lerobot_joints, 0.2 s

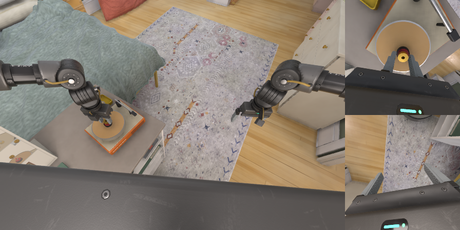R joints 78 44 -102 100 -70 -12 145, 482 -299 136, 1 -1 -100, 0 100 -1, 110. L joints 80 51 -109 110 -68 -15 -36, 428 373 119, 0 0 -100, -6 -100 0, 34. Torso joints 852. Base. Camera 117 36 754, 51 2 -86, 8 -100 2
{"right_j1.pos": 78.0, "right_j2.pos": 44.2, "right_j3.pos": -102.0, "right_j4.pos": 100.1, "right_j5.pos": -70.4, "right_j6.pos": -11.8, "right_j7.pos": 144.7, "right_grip.pos": 100, "left_j1.pos": 80.0, "left_j2.pos": 51.1, "left_j3.pos": -108.6, "left_j4.pos": 110.2, "left_j5.pos": -68.0, "left_j6.pos": -15.1, "left_j7.pos": -36.3, "left_grip.pos": 31, "t1.pos": 852.2, "forward.pos": 0.0, "left.pos": 0.0, "turn_left.pos": 0.0}

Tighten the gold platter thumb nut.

{"right_j1.pos": 77.9, "right_j2.pos": 44.2, "right_j3.pos": -102.0, "right_j4.pos": 100.1, "right_j5.pos": -70.4, "right_j6.pos": -11.9, "right_j7.pos": 144.6, "right_grip.pos": 100, "left_j1.pos": 79.4, "left_j2.pos": 50.9, "left_j3.pos": -107.5, "left_j4.pos": 110.2, "left_j5.pos": -69.1, "left_j6.pos": -15.6, "left_j7.pos": -9.4, "left_grip.pos": 31, "t1.pos": 852.5, "forward.pos": 0.0, "left.pos": 0.1, "turn_left.pos": 0.0}
